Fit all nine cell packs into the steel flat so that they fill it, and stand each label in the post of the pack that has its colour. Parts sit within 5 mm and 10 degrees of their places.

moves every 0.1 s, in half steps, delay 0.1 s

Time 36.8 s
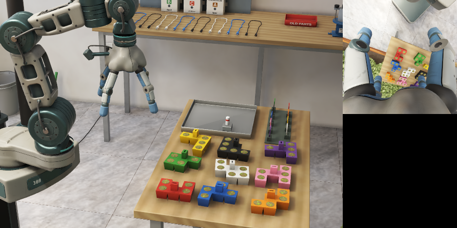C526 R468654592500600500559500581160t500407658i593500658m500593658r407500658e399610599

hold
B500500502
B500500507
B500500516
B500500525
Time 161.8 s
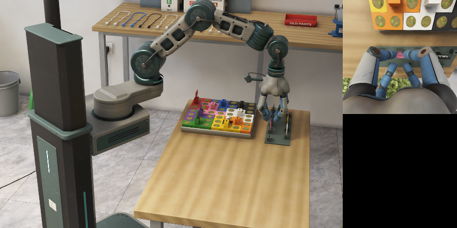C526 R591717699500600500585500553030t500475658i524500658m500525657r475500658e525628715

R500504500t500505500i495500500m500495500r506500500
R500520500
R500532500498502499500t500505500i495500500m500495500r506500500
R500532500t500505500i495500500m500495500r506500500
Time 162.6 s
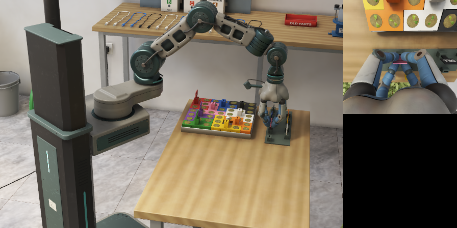C526 R591724699501600500585500552012t500485658i516500658m500516658r485500658e526630715

Rt500500499i494500500m500495500r501500499
Rt500504497i494500497m500495497r507500496
R499498502t500509495i488500493m500489493r514500492
R498486499t500513493i483500488m500483489r520500488
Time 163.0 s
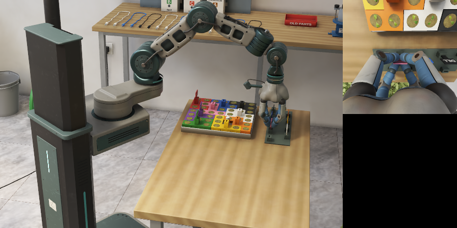C526 R591724699501600500585500552008t500486658i513500659m500513658r487500658e526630715

R498468499i482500489m500483490
R499444502i483500490r519500489
R490430510
R470428522
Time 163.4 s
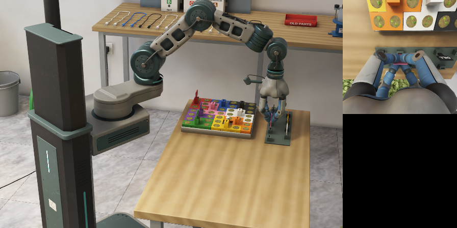C526 R590715699501600500585499552005t500488657i512500657m500512657r489500657e522626716

R449440536
R428464553e430466544
R414486562500500503500
R406498569
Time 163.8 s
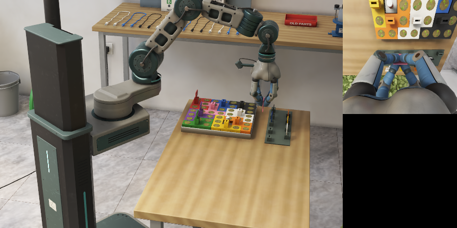C526 R581705706501600500585499552005t500488657i512500657m500512657r489500657e512620721

R407502567
R407506567
R407508570
R409510568
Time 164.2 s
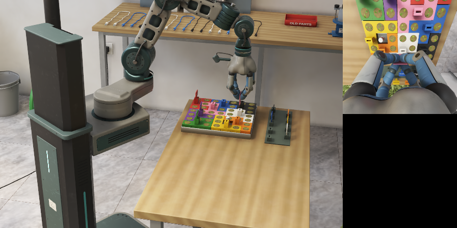C526 R559706722501600500585500552005t500488657i512500657m500512657r489500657e490612733

R412510564
R425510553
R446508539
R470506522
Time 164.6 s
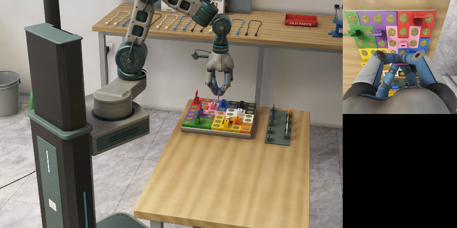C526 R543708733501600500585500552005t500488657i512500657m500512657r489500657e478610737

R488504509
hold
hold
hold
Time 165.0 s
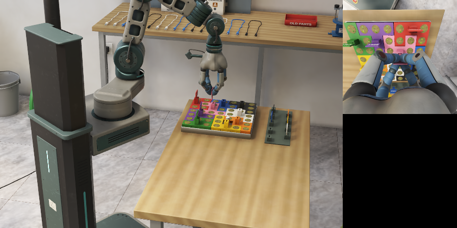C526 R539709736500600500585500552005t500488657i512500657m500512657r489500657e475609738

R501500498500498500500
R504504498501498498500
R507506498501498498500
R505508496
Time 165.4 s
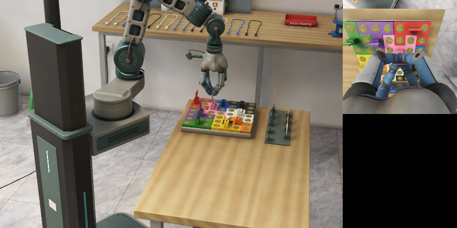C526 R540709736501600500585499553005t500488657i512500657m500512657r489500657e476610738

R504510498
R501512498
R500512500
R500512500
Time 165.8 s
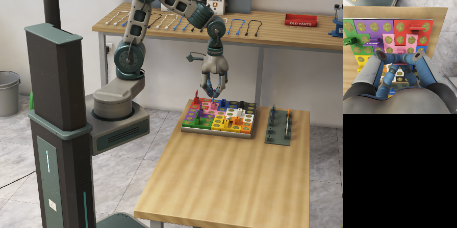C526 R540711736501600500585499553005t500488657i512500657m500512657r489500657e477610738

R500510500t500511495i483499490m499484491
R500510500i483499490m499484491
R500512500i483499490m499484490r519499489
R500512500i483499490m499484490r519499489
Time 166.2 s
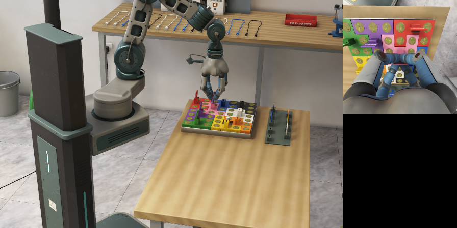C526 R540714736501600500585499553005t500488657i512500657m500512657r488500657e478610738

R500512500i483499490m499484490r519499489
R500512500i483499490m499484491r519499489
R500512500i483499490m499484491r519499489
R500508500i483499490m499484491r519499489
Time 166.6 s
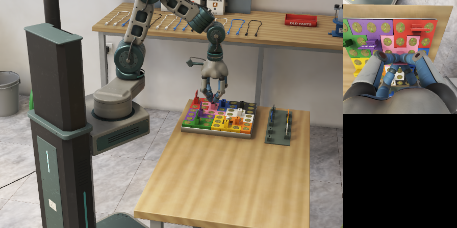C526 R540716736501600500585499553005t500488657i512500657m500512657r488500657e480611738

Ri483499490m498484491r519499489
Ri483499490m498484491r519499489
Ri483499490m498484491r519499489
Ri483499490m498484491r519499489
Rt500507496i489499493m499489494r512499493
Rt500502499i497500499m500497499r503500499
R500498500t500498500i501500500m500502500r498500500
R500496500t500497500i503500500m500504500r497500500
R500492500t500493500i506500500m500506500r493500500
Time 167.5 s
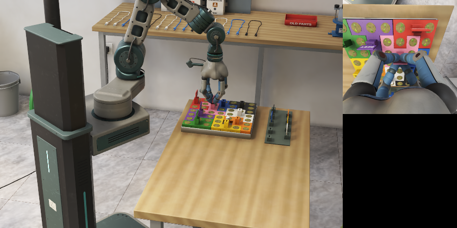C526 R540717736501600500585499553010t500486657i514500657m500515657r486500658e480611738

R500484500t500488500i513500500m500513500r487500499
R501474498i510500500m500510500r489500499
R504460498t500495500i506500500m500505500r494500500
R511456496r499500500
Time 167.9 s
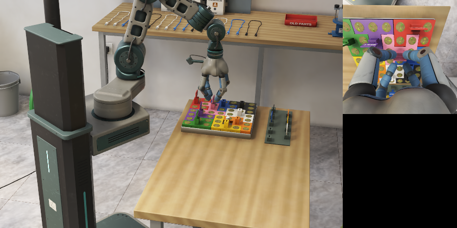C526 R540711736501600500585499553031t500475657i524500657m500525657r475500657e477610738

R530470488t500501500
R552488479
R575500469
R587506464
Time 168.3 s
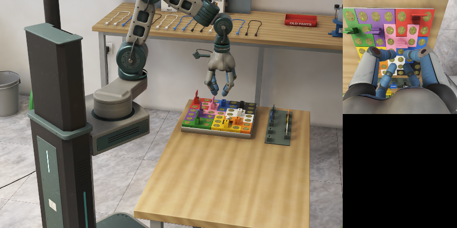C526 R550707732501600500585499553030t500476657i525500657m500525657r475500657e485611736

R594512461
R596518461e590536476
R598522459
R595524460
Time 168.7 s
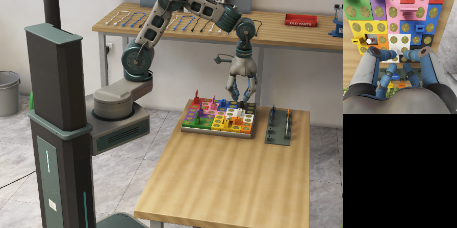C526 R570711724500600500585500553030t500476657i525500657m500525657r475500657e504618731

R595524460
R591524462500502500500
R579522467
R561518477
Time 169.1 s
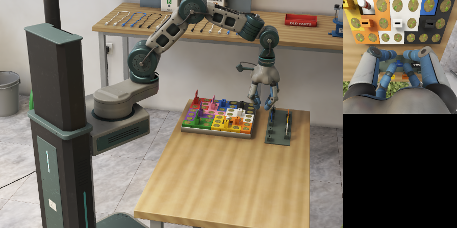C526 R587715717499600500585501553030t500476657i525500657m500525657r475500657e518625725

R537510485
R518504494
hold
hold
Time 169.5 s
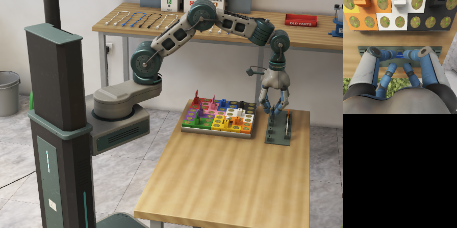C526 R594717714499600500585500553030t500476657i525500657m500525657r475500657e526630722

R500500500
hold
Rt500502500i498500500m500499500r502500500
R500512500t500505500i495500500m500496500r504500500
R500526500498500499500r504500500
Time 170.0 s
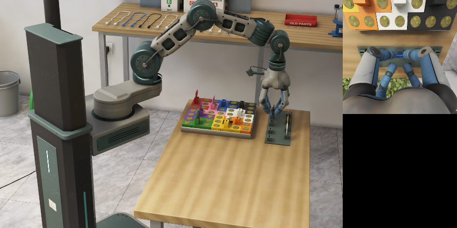C526 R594717714500600500585500553028t500477657i524500657m500524657r476500657e526630722

R500534500t500505500i495500500m500496500r505500500
R499528502t500505500i495500500m500496500r505500500
R500518500t500505500i495500500m500496500r505500500
Rt500505500i495500500m500496500r505500500
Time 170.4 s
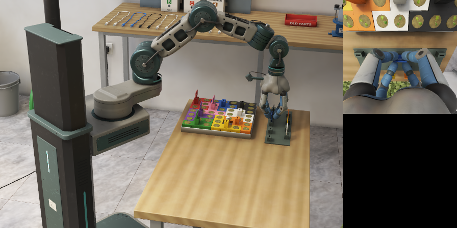C526 R594723714500600500585500553018t500482658i518500657m500520657r481500657e527632722

Rt500505500i495500500m500496500r505500500
Rt500505500i495500500m500496500r505500500
Rt500500499i495500500m500496500r499500500
Rt500502499i498500499m500499500r503500499
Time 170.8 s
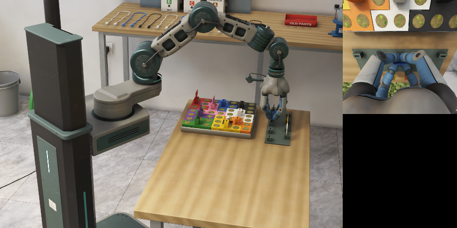C526 R594724714500600500585500553009t500488658i513500658m500516658r485500658e527632722

R500494500t500507496i492500495m500492496r510500495
R500484500t500512494i485500491m500486492r517500491
R498462499t500513493i482500489m500483490r519500489
R497442500
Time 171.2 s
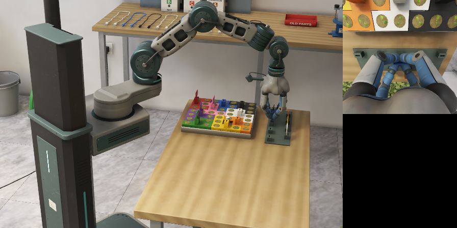C526 R594722714500600500585500553006t500489657i511500657m500514657r487500657e527632722

R488432509r517500490
R474432518t500511494
R451448533
R433470544
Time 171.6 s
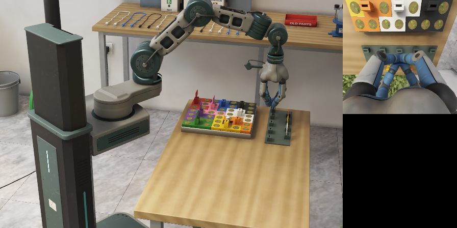C526 R591708716501600500585500553005t500489657i511500657m500513656r487500657e519624725

R420488554
R416498556e425472541
R413502556e424476539
R412506558e423476537
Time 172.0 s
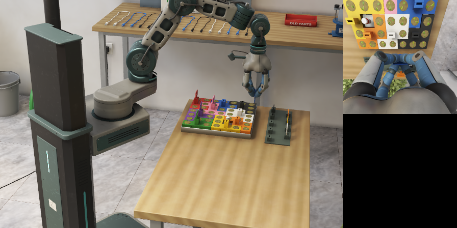C526 R576705726501600500585499553005t500489657i511500657m500513656r487500657e507618731

R415508558
R417510554
R429510546
R446508534502500501500
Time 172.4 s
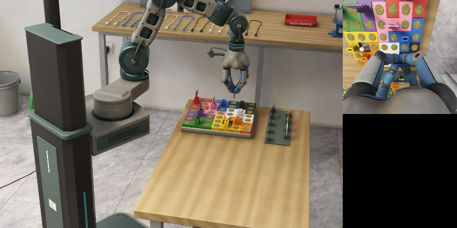C526 R556707739501600500585500553005t500489657i511500657m500513656r487500657e488613739

R468506521
R487504510
R496502505
hold
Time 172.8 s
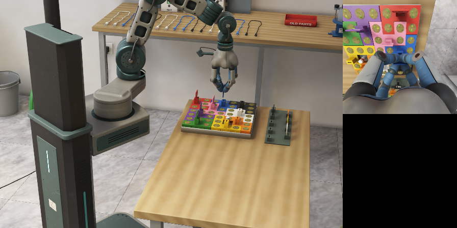C526 R550708743501600500585499552005t500489657i511500657m500513656r487500657e484612740

R500500500
hold
hold
R501502498
R504504498499500502500
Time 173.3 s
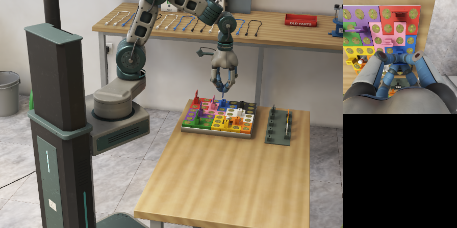C526 R550709743500600500585500553005t500489657i511500657m500513656r487500657e485612739

R505506496496502502500i484499490r517499490
R504510498496502502500i484499490r517499490
R501512498i484499490r517499490
R501512498i484499490r517499490
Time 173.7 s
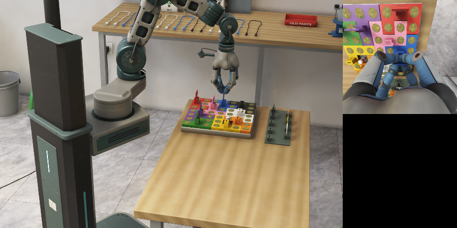C526 R551710742499600498585502552005t500489657i511500657m500513656r487500657e486613740

R500512500i484499490r517499490
R500510500i484498490r517498490
R500510500i484498490r517498490
R500512500i484498490r517498490
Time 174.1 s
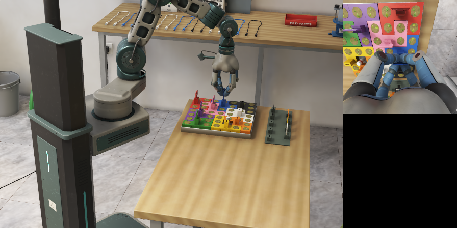C526 R551713742499600498585502552005t500489657i511500657m500513656r487500657e488613740

R500512500i484498490r517498490
R500512500i484498490r517498490
R500512500i484498490r517498490
R500512500i484498490r517498490
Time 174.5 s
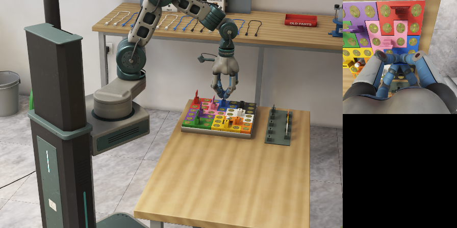C526 R551715742499600498586502552005t500489657i511500656m500513656r487500657e489614740

R500510500i484498491r517498490
R500506500i484498491r517498490
Ri484498491r517498490
Ri484498490r517498490
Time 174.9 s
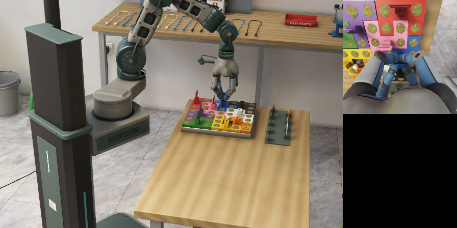C526 R551717742499600498586502552005t500489657i511500656m500513656r487500657e490614740

Ri484498490r517498490
Ri484498490r517498490
Rt500506497i492499495m500492496r509499495
R500498500t500499500i500500501m500500501r501500500
R500496500t500498500i502500500m500502500r498500500
R500494500t500496500i504500500m500504500r496500500
R500490500t500489499i511500499m500511499r490500499
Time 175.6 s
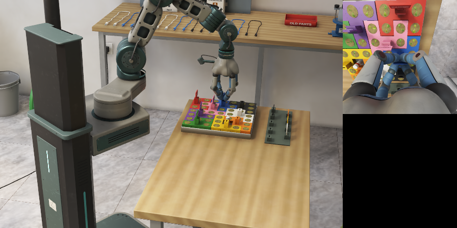C526 R551716742499600498586502552009t500487657i513500657m500515657r485500657e490614740

R500484500t500487500i513500500m500513500r488500500
R501472498t500491500i509500500m500508500r492500500
R504456495t500497501i504500501m500502501r497500501
R516456489
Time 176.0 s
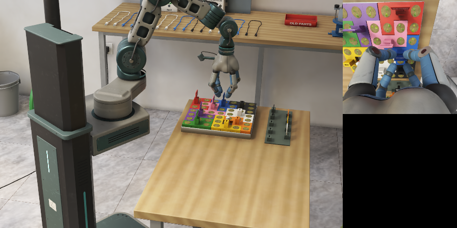C526 R551710742499600498585502552032t500475657i525500657m500526657r475500657e487613740

R533472477
R551492464i499500500
R568502452
R579508445
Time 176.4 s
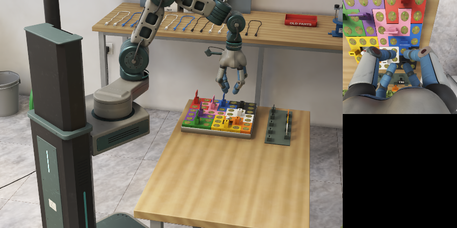C526 R559707737499600498586502552031t500475658i525500658m500525657r475500658e491614738

R584512441501500498500
R585516440
R584518438501498498500
R585520440501498498500e575542462
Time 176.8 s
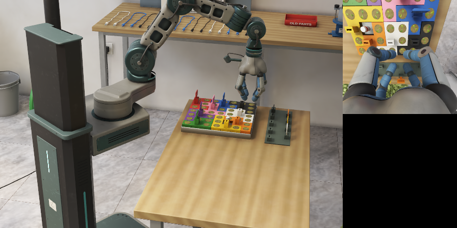C526 R576709724499600499585502552031t500475658i524500657m500525657r475500658e507619731

R585522440e574546461
R583522443501500498500e570548458
R581520441
R576518445
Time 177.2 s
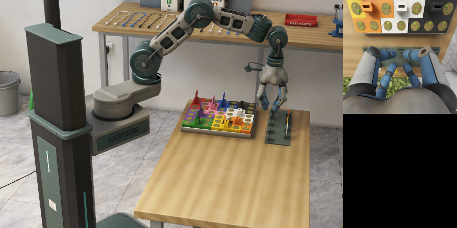C526 R594714712499600499585501553031t500475658i524500657m500525657r475500658e524628723

R566516455
R547512468
R526506482
R511502493501500496500
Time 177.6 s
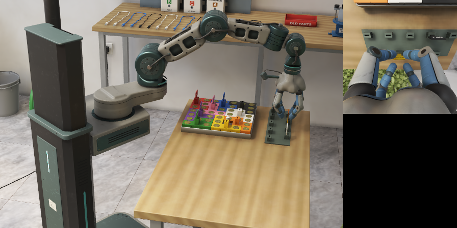C526 R606717703499600500585501553031t500475658i524500657m500525657r475500658e536638714

hold
hold
R500500500500500500500
hold
R500502500t500505500i495500500m500495500r506500500
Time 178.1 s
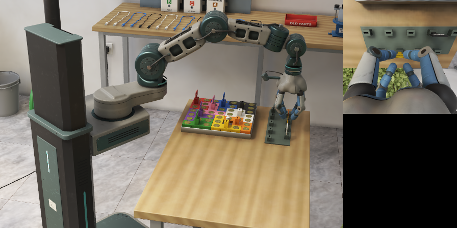C526 R607717703500600500585500553031t500475658i524500657m500525657r475500658e537638713

R500516500
R500530500t500506500i495500500m500495500r506500500
R501532498t500506500i495500500m500495500r506500500
R500526500t500506500i495500500m500495500r506500500
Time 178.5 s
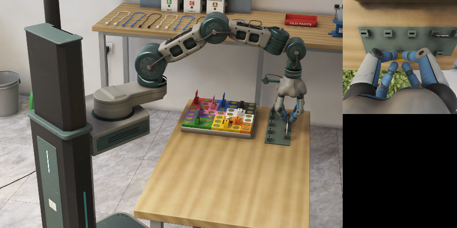C526 R607721703500600500585500553020t500481658i519500658m500520657r481500658e537639713

R498514499t500506500i495500500m500495500r506500500
R500504500t500506500i495500500m500495500r506500500
Rt500501500i495500500m500495500r501500500
R500500500500500503500i495500500m500497500r501500499
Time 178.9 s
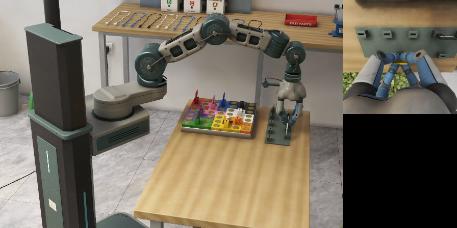C526 R607724703500600500585500553009t500487658i514500658m500515658r486500659e538640713

Rt500505497i495500497m500495497r508500496
R500500500500500500500t500511495i489500493m500489493r515500492
R500490500t500514493i483500490m500483490r521500489
R500476500t500513493i483500490m500483490r520500489
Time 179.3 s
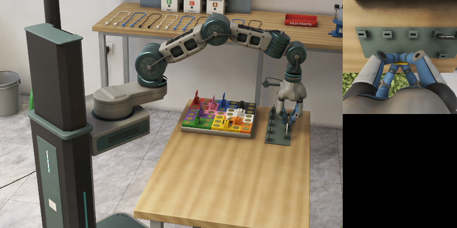C526 R607724703499600500585500553005t500488657i512500657m500513657r488500658e538641713

R500454500
R494436501
R477430500
R455436496
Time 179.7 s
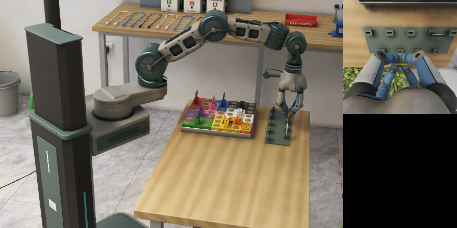C526 R605711703500600500585500553004t500489657i512500657m500512657r488500658e535635713

R429454493
R411476491
R399492490
R393498490e416456523
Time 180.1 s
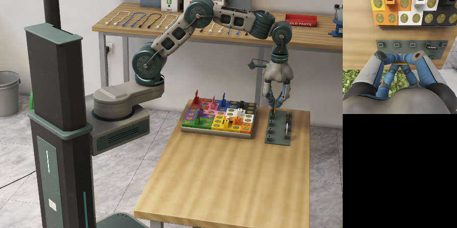C526 R591705701500600500585500553004t500489657i512500657m500512657r488500658e524626716

R392504489e416462523
R392508489e419466523
R393510488
R396510490
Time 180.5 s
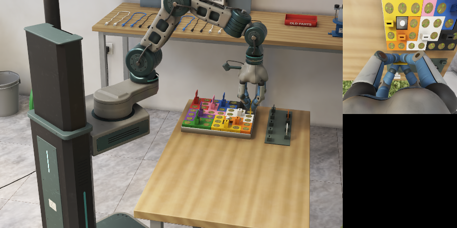C526 R565707698501600500585499553004t500489657i512500657m500512657r488500658e502616721

R408510492
R425508492
R452506496
R476504499
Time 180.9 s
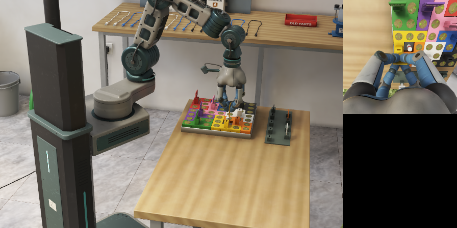C526 R549708697500600500585500553004t500489657i512500657m500512657r488500658e490612724

R491502498
hold
hold
hold
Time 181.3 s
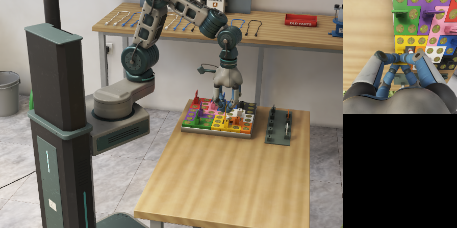C526 R548708697500600500585500553004t500489657i512500657m500512657r488500658e490611724

Ri483499490m499484491r519499489
R503504500
R507508498
R507510498i483499490m499484491r519499489
R504510498i483499490m499484491r519499489
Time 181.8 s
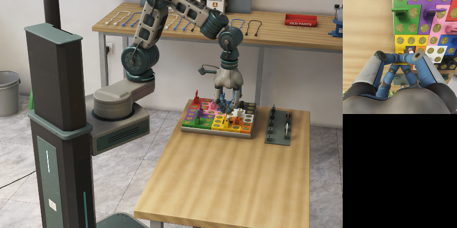C526 R549710696499600500585500553004t500489657i512500657m500512657r488500658e491612724

R500510500i483499490m499484491r519499489
R500512500i483499490m499484491r519499489
R500512500i483499490m499484491r519499489
R500512500i483499490m499484491r519499489
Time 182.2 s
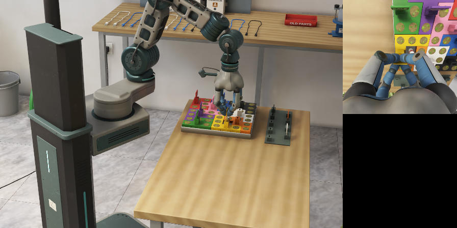C526 R549712696500600500585500553004t500489657i512500657m500512657r488500658e492612723

R500510500i483498490m499484491r519498489
R499510502i483498490m499484491r519498489
R499512502i483498490m499484491r519498489
R500512500i483498490m499484491r519498489
